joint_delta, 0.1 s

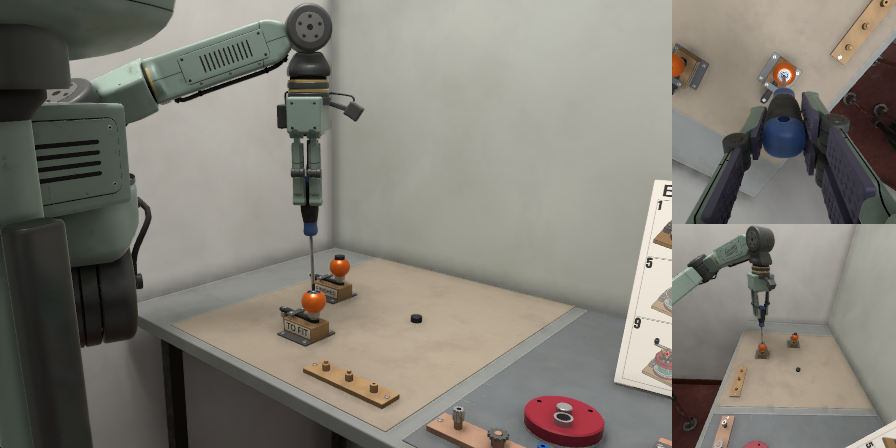R joints -58 111 66 99 64 108 18, 672 28 250, 0 0 -100, -92 -39 0, 29. Torso joints 587. Camera -93 -492 409, 83 51 -22, 52 -85 0

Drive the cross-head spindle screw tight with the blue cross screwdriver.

R504494502498505503762491
